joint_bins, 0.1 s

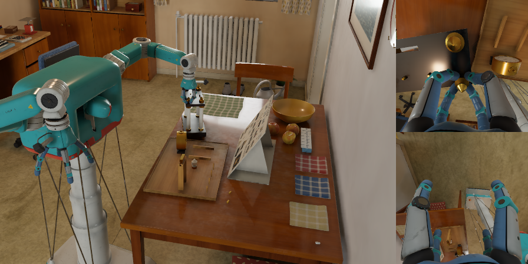R joints 87 101 -59 100 112 -111 -115, 360 -482 1209, -1 0 -100, -76 65 1, 126, tips 0 -73 123, 72 0 123, 0 72 123, -72 0 123. L joints -30 88 25 112 -91 86 -12, 277 560 962, 0 0 -100, 91 -41 0, 18, tips 0 15 122, 15 0 121, 0 -16 122, -16 0 122. Torso joints 477. Base. Camera 1064 -1227 1847, -33 81 -48, 92 39 2

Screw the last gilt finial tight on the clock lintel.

128 128 128 128 128 128 128 255 128 128 128 128 128 128 128 128 128 128 128 128 128 128 128 128 128 128 86 5 128 128 128 128 128 128 128 128 128 128 128 128 128 128 128 128
